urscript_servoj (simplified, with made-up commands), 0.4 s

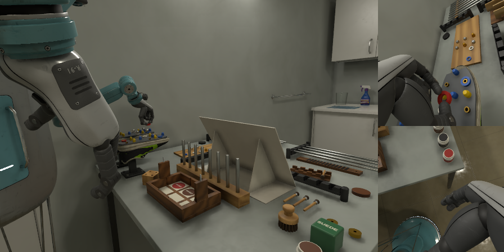R joints 85 19 -69 86 -84 95 -112, 412 -6 337, -72 23 -65, 69 19 -70, 96, tips 15 -12 123, 21 106 124, 4 106 125. L joints -47 29 79 119 33 -91 51, 69 684 235, 0 1 -100, 2 -100 -1, 8, tips 17 -31 107, 18 -62 108, 7 -45 63. Torso joints 391. Base. Camera 658 -189 416, -38 91 -18, 92 38 -4
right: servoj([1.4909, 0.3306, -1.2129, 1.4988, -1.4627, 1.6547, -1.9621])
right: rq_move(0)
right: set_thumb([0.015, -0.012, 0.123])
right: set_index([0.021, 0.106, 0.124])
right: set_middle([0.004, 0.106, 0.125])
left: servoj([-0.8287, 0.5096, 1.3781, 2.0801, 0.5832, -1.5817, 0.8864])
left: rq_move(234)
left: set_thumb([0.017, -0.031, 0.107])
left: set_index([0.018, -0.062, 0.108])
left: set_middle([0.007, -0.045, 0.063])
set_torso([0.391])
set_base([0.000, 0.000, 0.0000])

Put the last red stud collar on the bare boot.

right: servoj([1.4895, 0.3311, -1.2136, 1.5001, -1.4642, 1.6531, -1.9619])
left: servoj([-0.8374, 0.1655, 1.4526, 2.3269, 0.6238, -1.5307, 0.7138])
left: rq_move(255)
left: set_thumb([0.018, -0.043, 0.101])
left: set_index([0.020, -0.051, 0.102])
